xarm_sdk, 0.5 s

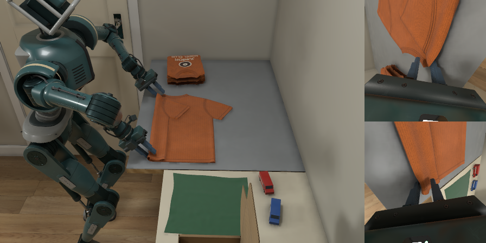R 395 -183 825, 64 0 -76, 76 -1 64, 27. L 394 252 829, 64 -1 -77, -77 0 -64, 28. Base. Camera 588 -1235 1799, -4 79 -61, 100 4 -2
right.set_servo_cartesian([395.2, -183.0, 824.6, 139.8, 0.0, 89.5])
right.set_gripper_position(210)
left.set_servo_cartesian([394.1, 252.1, 829.4, -139.9, -0.6, -90.1])
left.set_gripper_position(216)
base.move(0.0, 0.0, 0.0)

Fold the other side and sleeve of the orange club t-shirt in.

right.set_servo_cartesian([380.4, -182.4, 829.0, 139.8, 0.0, 89.6])
right.set_gripper_position(213)
left.set_servo_cartesian([379.3, 252.0, 833.9, -139.9, -0.6, -90.2])
base.move(-0.1, 0.0, 0.0)
